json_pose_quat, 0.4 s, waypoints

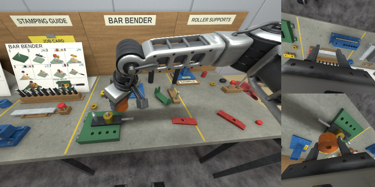R 380 63 135, 23 26 -94, -76 65 0, 58. L 284 473 197, 17 0 -99, 0 100 0, 54. Base. Head -3 42. Camera 124 -4 411, 74 -4 -67, -5 -100 0
{"right": {"position": [0.380, 0.063, 0.135], "rotation": [0.160, -0.414, 0.893, 0.072], "gripper": 0.058}, "left": {"position": [0.284, 0.473, 0.197], "rotation": [0.085, -0.001, 0.996, 0.001], "gripper": 0.054}, "base": [0.000, 0.000, 0.000], "head": [-0.053, 0.733]}

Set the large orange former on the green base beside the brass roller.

{"right": {"position": [0.363, 0.177, 0.132], "rotation": [0.150, -0.511, 0.841, 0.090], "gripper": 0.048}, "left": {"rotation": [0.085, -0.001, 0.996, 0.000]}}
